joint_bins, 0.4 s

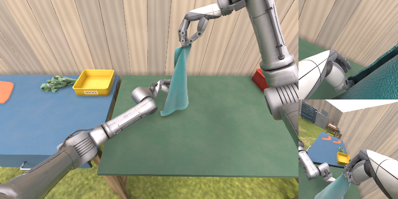R joints 65 39 -12 96 86 -94 -4, 685 -145 432, 1 22 -97, 46 87 20, 0, tips 19 50 131, 26 56 134, 7 61 135, -11 54 132. L joints 46 11 -48 72 31 -18 89, 766 -151 141, 5 -95 -31, -100 -5 -1, 35, tips 15 -26 134, 25 -78 135, 7 -76 135, -12 -78 131. Torso joints 742. Base. Head 0 43. Camera 140 -1 645, 73 0 -69, 0 -100 0

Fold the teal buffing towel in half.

128 128 128 128 128 128 128 0 128 128 128 128 128 128 128 128 128 128 128 128 162 152 75 123 199 160 113 54 129 124 128 128 132 128 128 133 128 128 132 128 128 128 128 128 128 128
